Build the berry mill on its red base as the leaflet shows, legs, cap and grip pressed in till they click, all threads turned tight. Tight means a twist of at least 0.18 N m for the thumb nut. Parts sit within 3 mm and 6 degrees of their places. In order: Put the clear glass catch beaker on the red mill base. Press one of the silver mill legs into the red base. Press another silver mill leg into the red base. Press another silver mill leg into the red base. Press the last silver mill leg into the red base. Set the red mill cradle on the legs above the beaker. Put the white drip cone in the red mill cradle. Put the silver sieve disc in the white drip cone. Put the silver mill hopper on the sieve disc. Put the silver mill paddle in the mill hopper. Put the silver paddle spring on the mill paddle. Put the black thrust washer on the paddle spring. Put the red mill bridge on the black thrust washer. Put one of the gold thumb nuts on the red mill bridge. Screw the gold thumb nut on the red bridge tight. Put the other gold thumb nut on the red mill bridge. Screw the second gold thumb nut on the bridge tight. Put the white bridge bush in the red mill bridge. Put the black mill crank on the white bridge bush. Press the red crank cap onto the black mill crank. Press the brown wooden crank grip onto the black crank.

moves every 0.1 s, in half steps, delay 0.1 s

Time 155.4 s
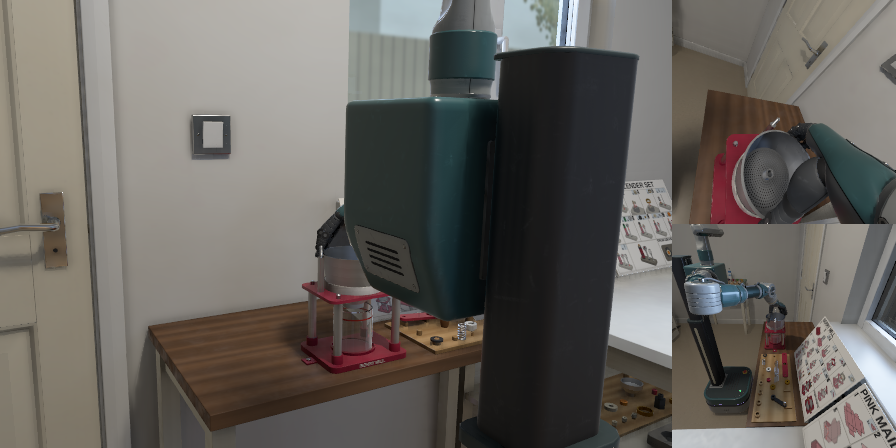C510 R510563516500600496401501514096t515480619i521614619m504611623r488607622l472605602e615503510

R499476496
R499484496
R500492498
hold
hold
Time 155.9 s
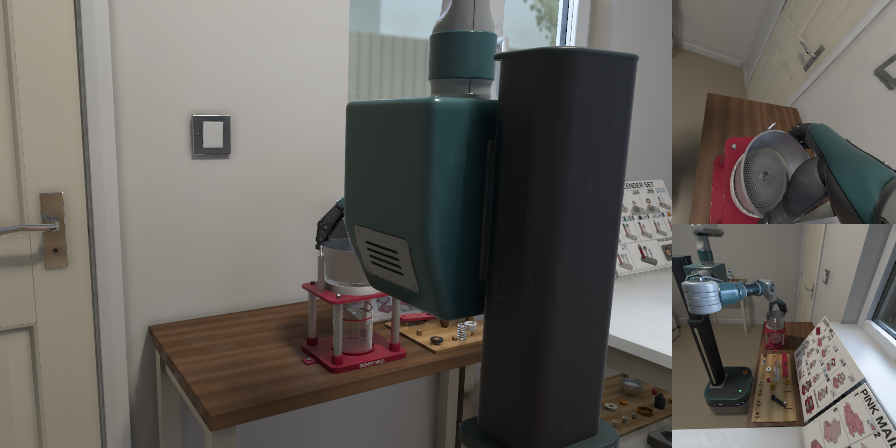C510 R510559516500600496401500514096t516480619i521614619m504611623r488607622l472605602e615502510

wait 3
R497502496
R497504496500502500500
R497508496
R499510496
R499512496
R499510496
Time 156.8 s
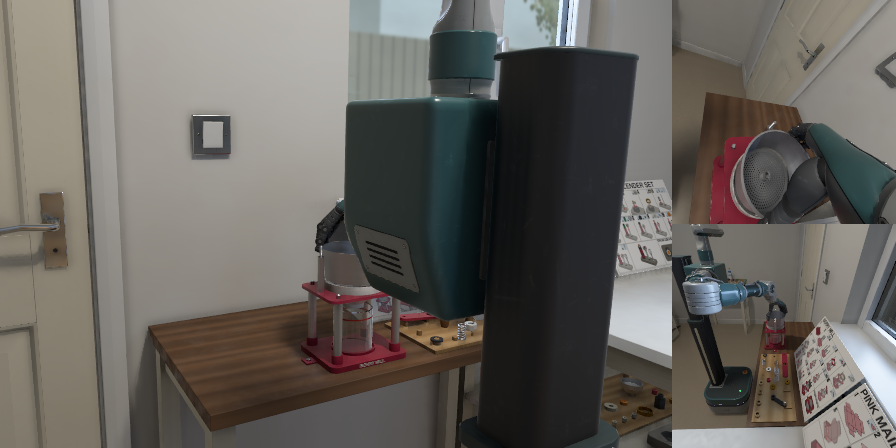C510 R510561516500600496401500515096t516480619i521614619m504611623r488607622l472605602e615503510

R499510496
R499510496t497511502m501491501r501495501
hold
hold
hold
